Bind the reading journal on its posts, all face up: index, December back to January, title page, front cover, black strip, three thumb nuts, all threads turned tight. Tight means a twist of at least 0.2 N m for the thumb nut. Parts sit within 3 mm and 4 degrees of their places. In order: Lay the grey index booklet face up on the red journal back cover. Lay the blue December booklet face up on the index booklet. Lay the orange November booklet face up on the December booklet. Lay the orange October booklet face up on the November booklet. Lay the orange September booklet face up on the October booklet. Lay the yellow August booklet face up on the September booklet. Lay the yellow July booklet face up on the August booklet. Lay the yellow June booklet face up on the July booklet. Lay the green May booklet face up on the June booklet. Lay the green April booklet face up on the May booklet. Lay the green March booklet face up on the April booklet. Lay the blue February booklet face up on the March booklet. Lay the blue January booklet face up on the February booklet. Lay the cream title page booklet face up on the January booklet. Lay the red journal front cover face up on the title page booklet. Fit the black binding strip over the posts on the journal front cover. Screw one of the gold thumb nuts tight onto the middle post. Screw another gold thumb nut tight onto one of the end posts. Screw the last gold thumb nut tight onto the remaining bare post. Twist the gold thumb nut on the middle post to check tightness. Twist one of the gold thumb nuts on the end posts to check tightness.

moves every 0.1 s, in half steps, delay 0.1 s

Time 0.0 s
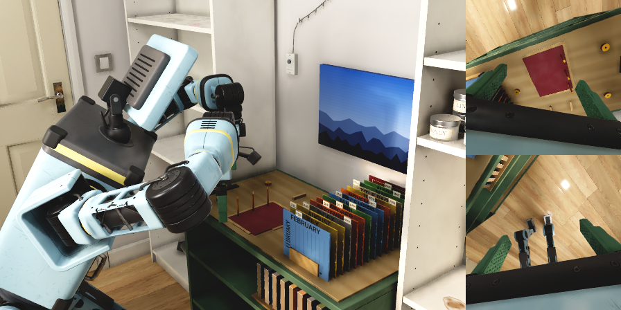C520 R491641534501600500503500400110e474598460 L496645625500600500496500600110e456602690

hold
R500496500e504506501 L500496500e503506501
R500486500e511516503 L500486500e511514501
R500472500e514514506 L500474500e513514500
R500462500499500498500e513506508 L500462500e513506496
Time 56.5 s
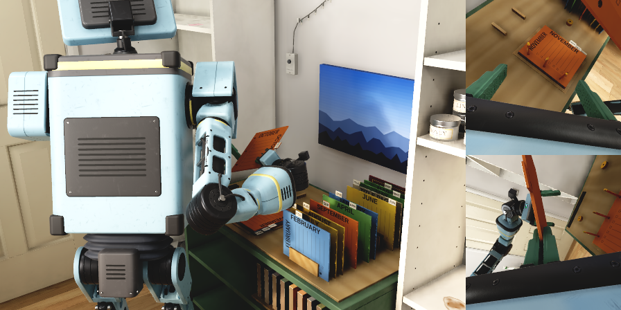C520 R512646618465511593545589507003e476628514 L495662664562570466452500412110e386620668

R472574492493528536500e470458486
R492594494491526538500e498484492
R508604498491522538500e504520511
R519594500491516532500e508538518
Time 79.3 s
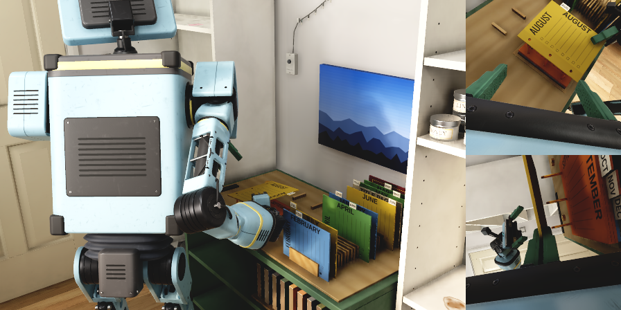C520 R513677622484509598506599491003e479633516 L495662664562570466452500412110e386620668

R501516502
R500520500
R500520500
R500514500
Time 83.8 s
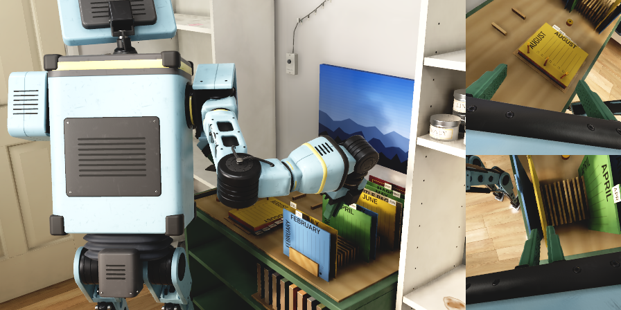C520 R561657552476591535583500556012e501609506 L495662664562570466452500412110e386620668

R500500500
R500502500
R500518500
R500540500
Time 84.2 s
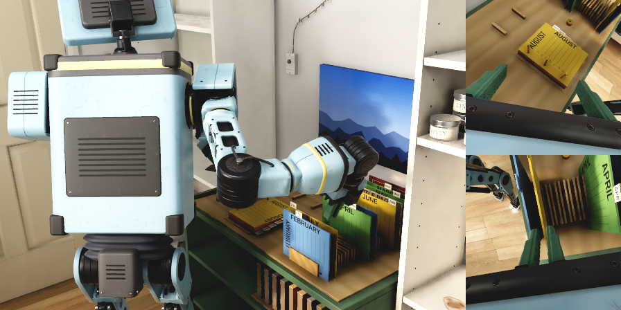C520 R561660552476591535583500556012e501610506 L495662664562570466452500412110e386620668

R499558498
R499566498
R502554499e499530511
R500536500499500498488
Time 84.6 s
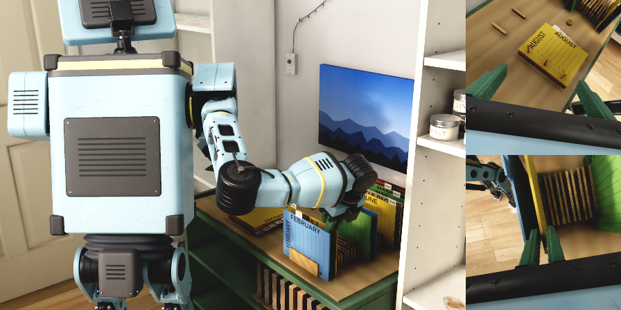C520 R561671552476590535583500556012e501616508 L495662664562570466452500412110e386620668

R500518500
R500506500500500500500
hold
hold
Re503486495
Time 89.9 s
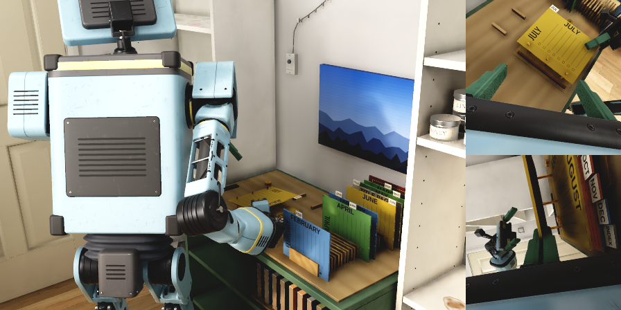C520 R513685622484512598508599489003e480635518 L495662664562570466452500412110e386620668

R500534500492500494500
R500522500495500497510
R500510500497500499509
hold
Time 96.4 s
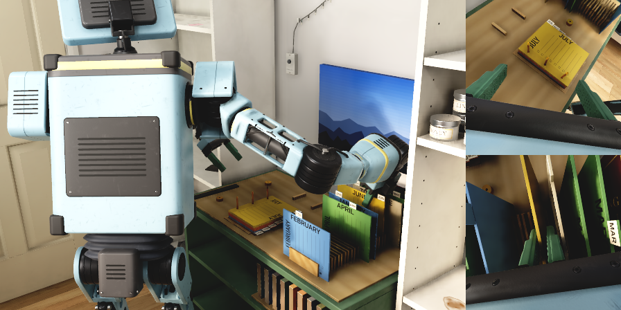C520 R600673598476591535583500556012e550616535 L495662664562570466452500412110e386620668

R527502460e501502502
R513502481500500500488
R503500495
hold
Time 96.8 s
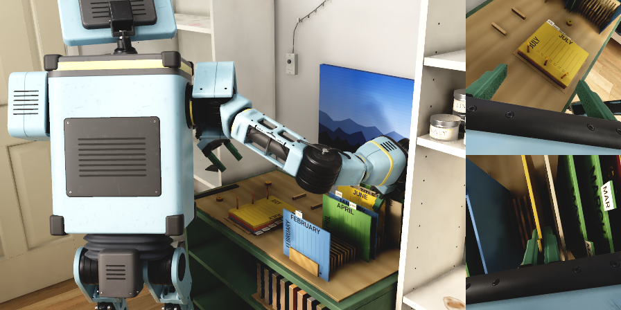C520 R603674593476590535583500556004e550616536 L495662664562570466452500412110e386620668

hold
hold
Re503488497
Re504476492
Re508470493
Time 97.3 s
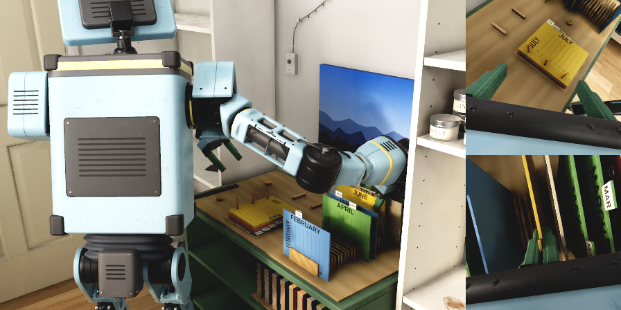C520 R603674593476590535583500556003e550614535 L495662664562570466452500412110e386620668

R501490502
R497466505
R492434513503500501500e496496493
R481404527510500505500e496496493
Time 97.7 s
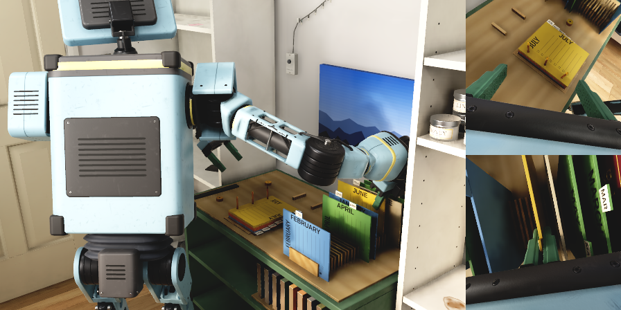C520 R603669593476591535583501556003e551610534 L495662664562570466452500412110e386620668

R472390544516504512500e502494499
R465392561522508522500e507498508
R458404574529512531500e509508514
R458422580530516535500
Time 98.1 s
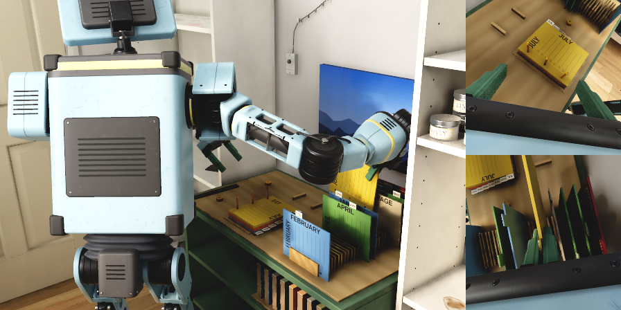C520 R597646604468582548585503553003e552610535 L495662664562570466452500412110e386620668

R460446578527518538500
R459464576525520538500
R452478568521520540500
R436488550516520543500
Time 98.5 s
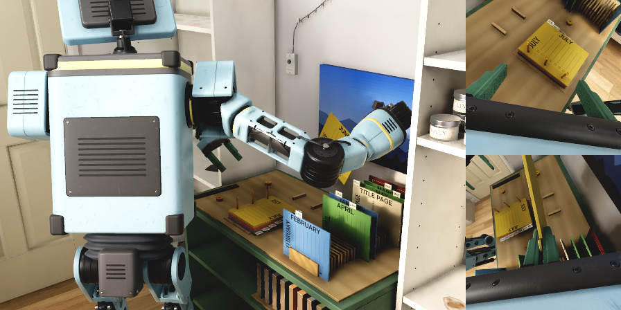C520 R586634623455557568589521541003e551616537 L495662664562570466452500412110e386620668

R420496534512522544500
R409500523509522543500e446532461
R399504513508520544500
R390508503504522545500
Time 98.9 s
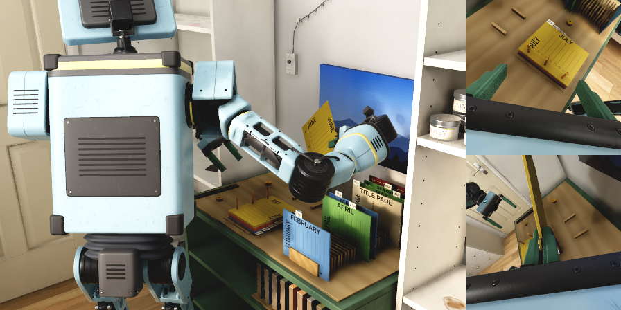C520 R569634628451539578584544531003e540623530 L495662664562570466452500412110e386620668

R384510497501522544500
R377514489499522544500
R377518482499524542500e376514447
R380524477496526541500e360506450
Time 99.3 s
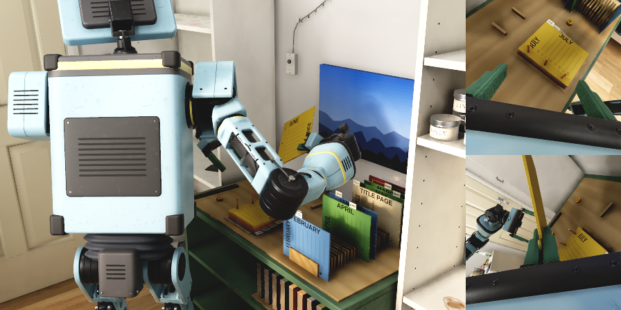C520 R541637627457521588567573516003e517627518 L495662664562570466452500412110e386620668

R387530473493526538500e353490454
R394538471493528538500
R407550471493528538500
R422564472493528538500
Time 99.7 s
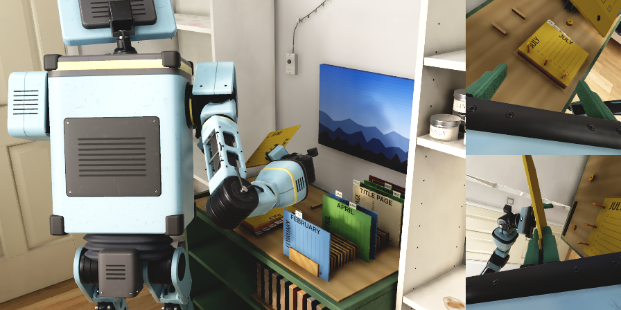C520 R520644622469515594547588502003e485624510 L495662664562570466452500412110e386620668

R443582474494526540500e406478502
R474602483496522539500e456508514
R497610490497516537500e503524510
R511596494499510530500e527534512
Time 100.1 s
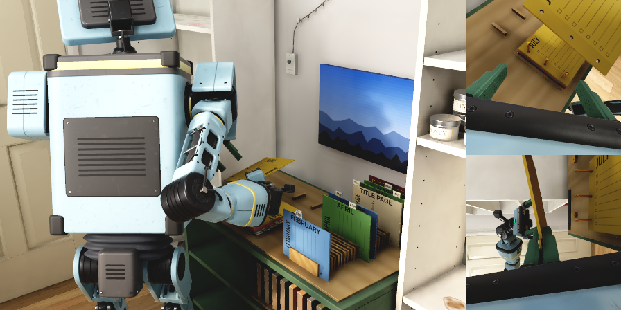C520 R510666617484511598515599492003e473624513 L495662664562570466452500412110e386620668

R514570498500504519500
R508536499499500509500
hold
hold
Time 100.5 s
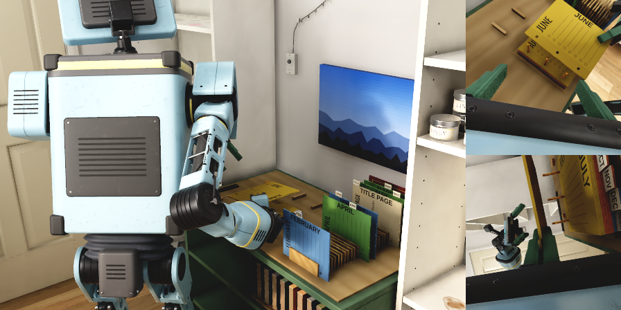C520 R512675617484510598506599491003e477629514 L495662664562570466452500412110e386620668

hold
R503502516
R503506530502500499500
R502510527
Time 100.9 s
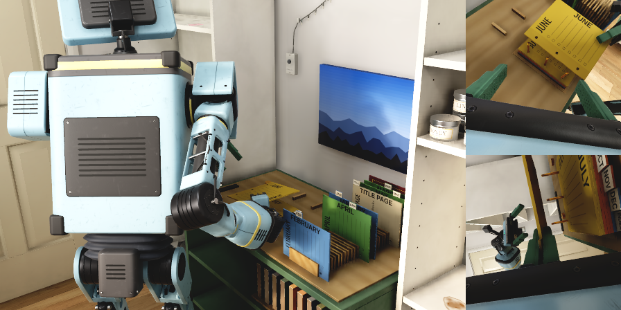C520 R513675619484510598506599491003e479631515 L495662664562570466452500412110e386620668

R500512515
R499514504
R500516500
R500520500
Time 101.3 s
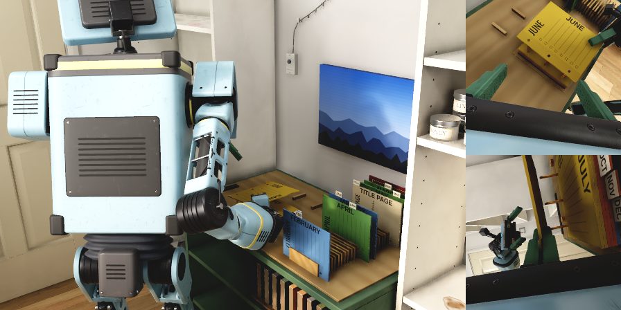C520 R513679622484509598506599492003e479633517 L495662664562570466452500412110e386620668

R500522500
R500514500
R500506500498500501500
hold
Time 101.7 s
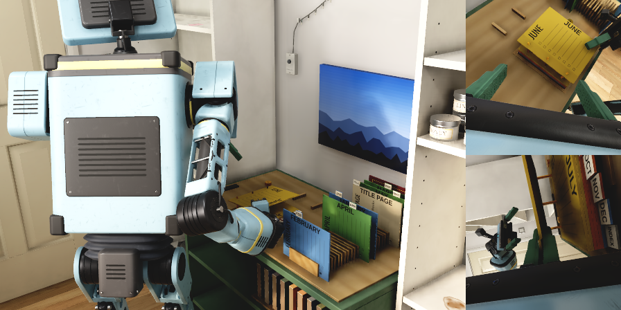C520 R513682622484509598506599492003e480635518 L495662664562570466452500412110e386620668

hold
R500518500497500497500
R500534500494500495500
R500530500494500495500e499512509
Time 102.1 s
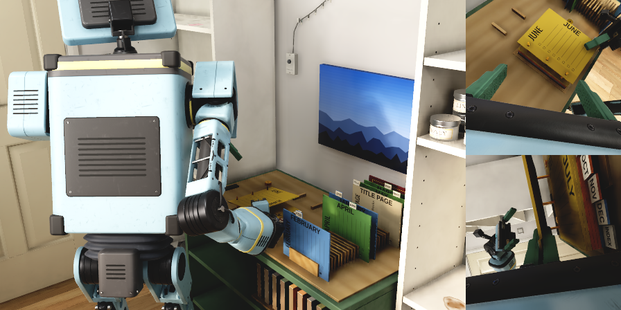C520 R513684622484512598507599489003e480636518 L495662664562570466452500412110e386620668

R500520500495500497510
R500510500497500499509
hold
hold
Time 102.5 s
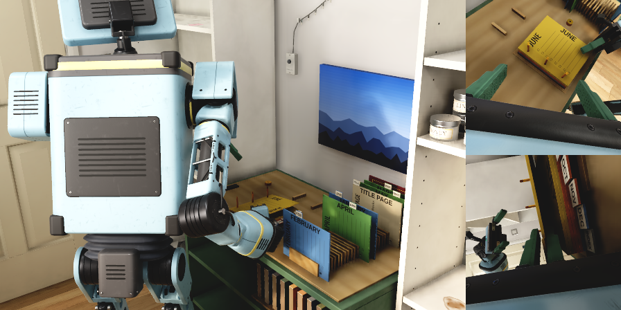C520 R513688622484514598509599487012e480637519 L495662664562570466452500412110e386620668

R497500497500498500500
R477500488499488503500
R457502478497474503500
R446500469497466505500
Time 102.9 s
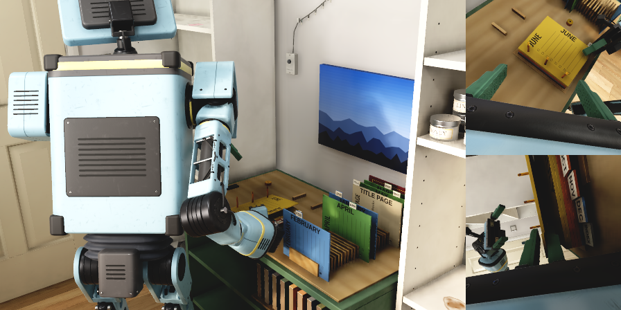C520 R507688619472515595509599487012e483635517 L495662664562570466452500412110e386620668

R444496461499466504500e530476482
R443474445503470497500e506458473
R450448430507476487500e483438466
R471424423510476480500e486424462
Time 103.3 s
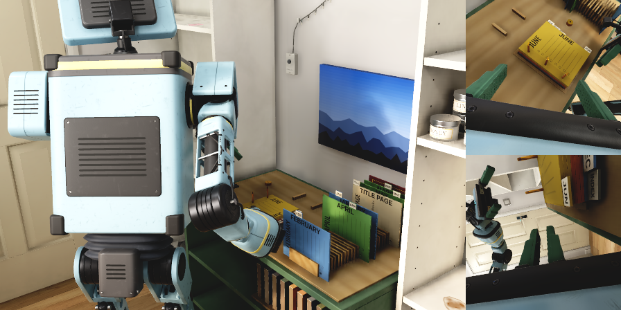C520 R496683608455515588514599491012e485625511 L495662664562570466452499412110e386620668

R495404426514472472500e501414462
R519400433515472468500e488432475
R539400439516474465500e466466492
R560408450518476463500e468508506
